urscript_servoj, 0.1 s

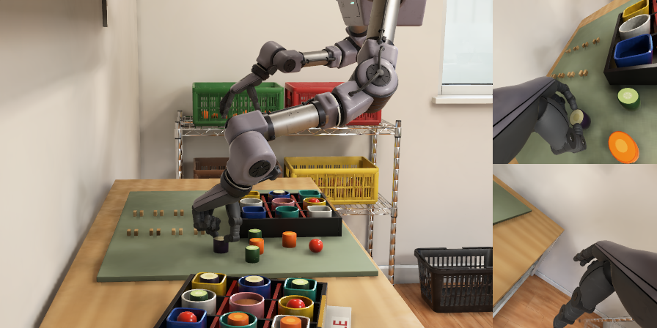R joints -35 45 130 16 -54 34, 340 -380 190, 0 0 -100, 100 0 0, 96, tips 15 -12 123, 26 105 124, 5 106 125, -16 106 122, -40 102 103. L joints 10 35 63 71 -63 -72, 445 480 35, 0 0 -100, -71 70 0, 15, tips 16 -24 109, 22 -64 109, 5 -44 72, -11 -40 64, -27 -38 58. Torso joints 732. Base. Camera 490 1859 478, -7 -98 -20, -100 7 0
servoj([-0.6067, 0.7912, 2.2695, 0.2779, -0.9454, 0.5996]) # right
rq_move(0) # right
set_thumb([0.015, -0.012, 0.123]) # right
set_index([0.026, 0.105, 0.124]) # right
set_middle([0.005, 0.106, 0.125]) # right
set_ring([-0.016, 0.106, 0.122]) # right
set_little([-0.040, 0.102, 0.103]) # right
servoj([0.1780, 0.6123, 1.1056, 1.2378, -1.0958, -1.2642]) # left
rq_move(216) # left
set_thumb([0.016, -0.024, 0.109]) # left
set_index([0.022, -0.064, 0.109]) # left
set_middle([0.005, -0.044, 0.072]) # left
set_ring([-0.011, -0.040, 0.064]) # left
set_little([-0.027, -0.038, 0.058]) # left
set_torso([0.732])
set_base([0.000, 0.000, 0.0000])

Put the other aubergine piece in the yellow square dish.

servoj([0.1758, 0.6143, 1.1106, 1.2388, -1.0966, -1.2608]) # left
rq_move(255) # left
set_thumb([0.016, -0.030, 0.107]) # left
set_index([0.021, -0.058, 0.107]) # left
set_middle([0.005, -0.044, 0.069]) # left
set_ring([-0.011, -0.040, 0.061]) # left
set_little([-0.027, -0.037, 0.056]) # left
